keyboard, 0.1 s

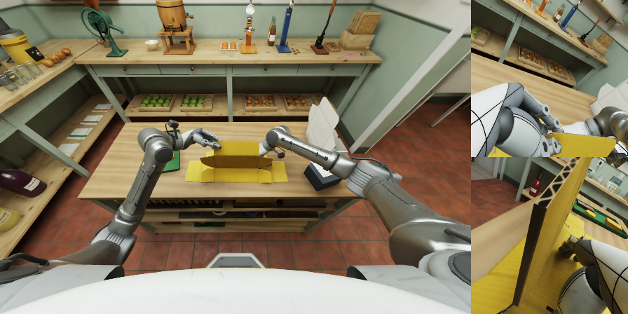R 88 680 458, 0 99 -12, -100 0 -1, 104, tips 6 -39 114, 25 143 112, 10 139 113, -11 143 108. L -70 464 427, 90 42 -14, -1 -28 -96, 0, tips 17 -41 134, 30 -55 135, 6 -54 134, -11 -53 130. Base. Head 0 52. Camera 1477, 0 79 62, 100 0 0

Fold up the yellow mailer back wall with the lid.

R> middle -1 1 0 L> f4 w11 k3
